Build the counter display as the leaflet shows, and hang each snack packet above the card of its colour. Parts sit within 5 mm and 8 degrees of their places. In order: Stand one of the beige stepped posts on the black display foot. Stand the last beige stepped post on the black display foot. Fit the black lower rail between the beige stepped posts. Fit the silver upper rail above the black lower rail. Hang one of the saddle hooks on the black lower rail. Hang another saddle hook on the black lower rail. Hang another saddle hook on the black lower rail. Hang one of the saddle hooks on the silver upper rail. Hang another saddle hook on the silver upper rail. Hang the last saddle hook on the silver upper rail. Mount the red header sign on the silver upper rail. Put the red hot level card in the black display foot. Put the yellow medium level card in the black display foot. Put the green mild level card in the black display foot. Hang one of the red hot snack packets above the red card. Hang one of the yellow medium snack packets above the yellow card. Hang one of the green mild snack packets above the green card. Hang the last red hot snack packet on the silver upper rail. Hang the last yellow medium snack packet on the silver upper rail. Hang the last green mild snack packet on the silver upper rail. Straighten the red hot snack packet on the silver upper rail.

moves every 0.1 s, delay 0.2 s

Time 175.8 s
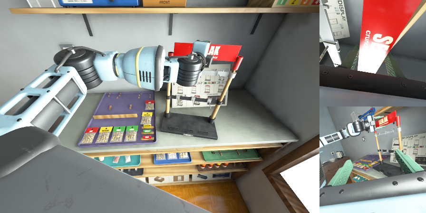C542 R610572274430481569570500571101e611602172 L546537376550500586500400500059e442536329 E521542

L501503505498501500500e500498499
L500501506e500496499
L500501503
L500501499
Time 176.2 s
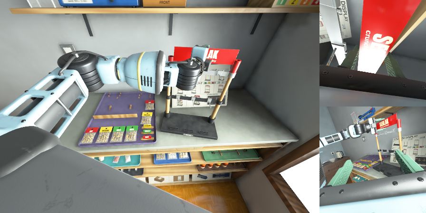C542 R610572274430481569570500571101e612602172 L546540378551501586500400501059e442538330 E521542

L500501496501500500500
L499501495
L499501497501500500500
hold
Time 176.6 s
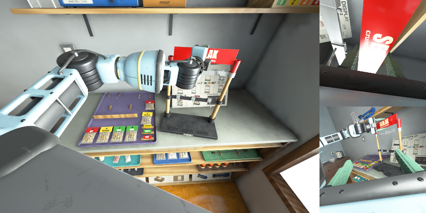C542 R610572275430481569570500571101e612602172 L546540378551501586500400501059e442538330 E521542

hold
L500501500499500500516
hold
hold
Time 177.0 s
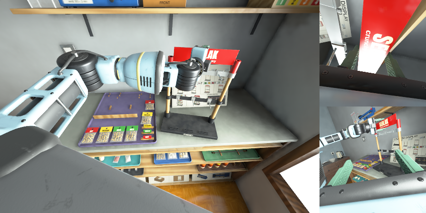C542 R610572275430481569570500571101e612602172 L546540377551500586500400500059e442538330 E521542

hold
L500499499
L498499496
L495499492
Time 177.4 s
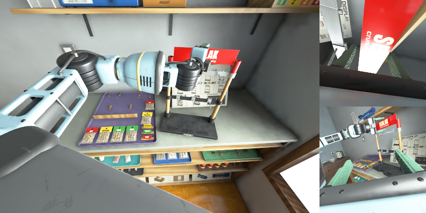C542 R610572275430481569570500571101e612602172 L546541377551500586500400501075e442538330 E521542

L491499485
L488500480
L486501477500500501500e488496500
L485503475500500503500e487493499
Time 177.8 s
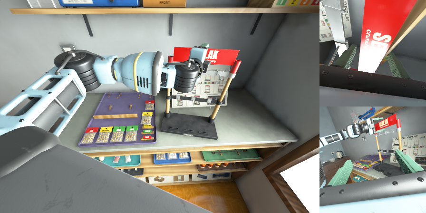C542 R610572275430481569570500571101e612602172 L544540373551500586500400501075e439538330 E521542

L482507475498501507500
L480512475497502512497
L478520476496503515500
L476523476495504517500
